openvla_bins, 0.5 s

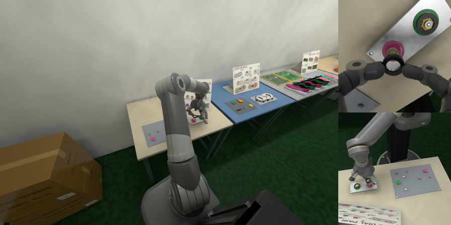R 225 32 978, 0 72 70, 91 29 -30, 24, tips 0 -26 158, 30 95 176, 0 21 160, -30 104 173. Camera 777, 0 -72 -70

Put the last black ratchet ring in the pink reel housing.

127 145 144 128 128 128 15 128 128 128 128 128 128 128 128 128 128 128 128
